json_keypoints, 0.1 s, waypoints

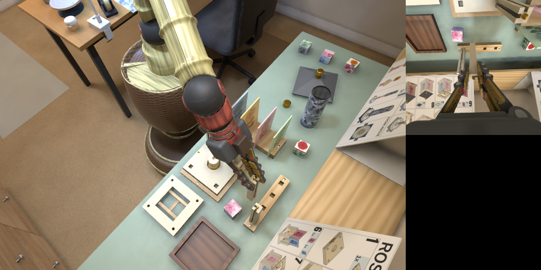R 634 -336 190, 48 -4 -88, 9 100 0, 19. Camera 723 -582 848, -35 38 -86, 82 57 -9
{"arm": {"points": [576.1, -330.4, 295.5, 632.1, -355.1, 190.4, 635.7, -316.0, 190.5]}}

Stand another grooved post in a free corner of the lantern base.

{"arm": {"points": [503.6, -332.0, 304.4, 559.3, -351.7, 198.9, 562.0, -322.2, 199.0]}}
